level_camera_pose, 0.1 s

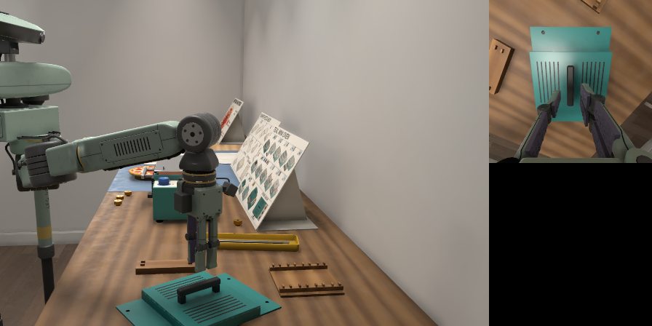R -80 363 863, 0 100 0, 62 0 -79, 34. Base. Camera 473, 0 20 98, 100 -2 0
R480591466500600500562500421034 B500500500

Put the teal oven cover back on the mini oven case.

R480592466500600500562500421034
